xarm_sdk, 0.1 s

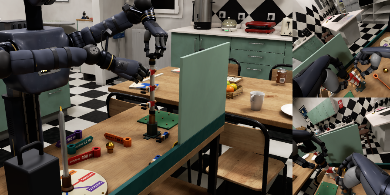R 591 80 284, -2 85 -53, 100 3 0, 16, tips 15 25 124, 15 68 125, 6 44 74, -10 40 66, -21 39 60. L 593 143 349, -3 -14 -99, -98 20 0, 37, tips 15 -21 124, 24 -73 125, 6 -72 126, -10 -42 62, -22 -39 56. Base. Camera 1373 -966 600, -56 77 -30, 81 59 0
right.set_servo_cartesian([590.8, 79.7, 283.7, 179.9, -58.0, 91.6])
right.set_gripper_position(140)
right.move_thumb(15.2, 25.1, 124.1)
right.move_index(15.1, 68.5, 124.9)
right.move_middle(6.5, 43.6, 74.2)
right.move_ring(-9.7, 40.4, 66.3)
right.move_little(-21.2, 39.2, 59.6)
left.set_servo_cartesian([592.6, 143.5, 349.2, 180.0, -8.1, -101.8])
left.set_gripper_position(328)
left.move_thumb(15.1, -20.5, 124.2)
left.move_index(24.1, -73.0, 125.4)
left.move_middle(5.8, -72.2, 125.5)
left.move_ring(-10.0, -41.6, 61.7)
left.move_little(-21.9, -39.2, 55.8)
base.move(0.0, 0.0, 0.0)

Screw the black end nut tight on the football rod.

right.set_servo_cartesian([590.9, 79.4, 283.7, 179.9, -58.0, 91.5])
right.set_gripper_position(144)
right.move_thumb(15.3, 24.5, 124.5)
right.move_index(14.9, 68.6, 124.9)
right.move_middle(6.4, 43.5, 73.7)
right.move_ring(-9.8, 40.4, 65.8)
right.move_little(-20.9, 39.2, 59.9)
left.set_servo_cartesian([593.2, 141.4, 349.5, 180.0, -8.1, -76.0])
left.set_gripper_position(330)
left.move_thumb(14.8, -20.6, 124.2)
left.move_ring(-10.0, -41.4, 63.6)
left.move_little(-21.2, -39.2, 56.7)
base.move(-0.2, 0.0, 0.0)
